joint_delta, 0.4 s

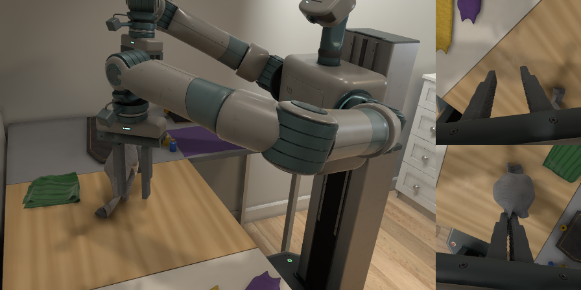R joints 117 29 -88 99 -67 95 -124, 568 -92 1064, 7 8 -99, 28 -96 -5, 5. L joints 106 31 -92 89 -76 96 -66, 645 166 961, 0 0 -100, 83 -56 0, 42. Torso joints 555. Base. Camera 804 915 1423, -38 -82 -42, -92 40 6

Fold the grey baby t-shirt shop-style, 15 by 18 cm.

R568480532415525528517495 L499500500500500499500500 B500500500
